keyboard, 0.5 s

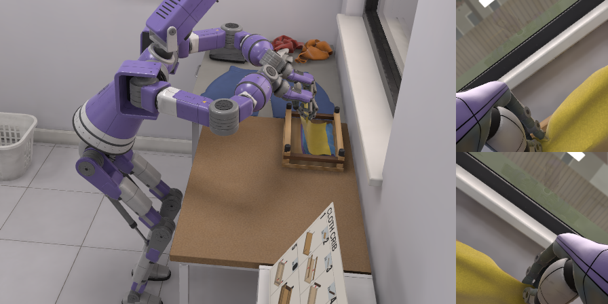R 323 1025 1884, 32 95 -3, 94 -33 -10, 0, tips 16 42 122, 23 56 124, 7 55 123, -10 44 56. L 356 1059 2082, 32 95 -3, -94 33 10, 0, tips 14 -36 124, 24 -49 125, 5 -47 126, -10 -43 56. Base. Camera 1209, 2 53 85, 100 -3 0

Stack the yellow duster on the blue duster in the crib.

R> a28 f27 w3 j3 L> a30 f28 w3 j3
